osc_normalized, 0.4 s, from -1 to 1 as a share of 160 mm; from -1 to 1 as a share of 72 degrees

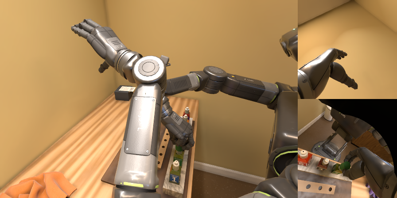R 366 150 156, -1 -1 -100, -99 -15 1, 22, tips 15 29 124, 24 65 125, 7 66 125, -10 43 56, -22 42 50. L 604 275 487, 94 0 -34, -34 0 -94, 96, tips 15 12 123, 21 -106 124, 4 -106 125, -13 -107 122, -28 -104 102. Camera 199 528 574, 55 -68 -49, -78 -62 -2

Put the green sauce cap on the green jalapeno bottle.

[0.000, -0.001, -0.073, 0.000, 0.000, 0.000, 0.87, 0.000, 0.000, 0.000, 0.000, 0.000, 0.000, 0.000, 0.000, 0.000, 0.000, 0.000, 0.000, 0.000, 0.000, 0.000, 0.000, 0.000, 0.000, 0.000, 0.000, 0.000, -1.00, 0.000, 0.000, 0.000, 0.000, 0.000, 0.000, 0.000, 0.000, 0.000, 0.000, 0.000, 0.000, 0.000, 0.000, 0.000]
